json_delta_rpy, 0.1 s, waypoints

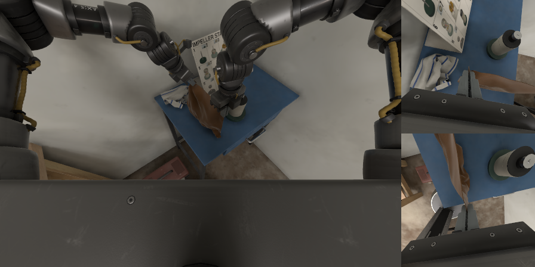R 435 -93 1012, 2 -4 -100, 59 -81 4, 2. L 609 39 1009, 29 -41 -87, -82 -58 0, 3. Base. Head 0 62. Camera 115 0 1441, 47 0 -88, 0 -100 0

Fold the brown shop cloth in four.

{"right": {"position": {"x": -21.2, "y": 29.2, "z": -41.9}, "rotation": {"roll": -1.0, "pitch": -1.0, "yaw": 0.0}}, "left": {"position": {"x": -20.2, "y": 29.2, "z": -42.1}, "rotation": {"roll": -0.1, "pitch": 0.1, "yaw": 0.0}, "grip": 0.03}, "base": {"forward": -0.2, "left": 0.0, "turn_left": -0.1}, "head": {"pan": 0.5, "tilt": -0.3}}
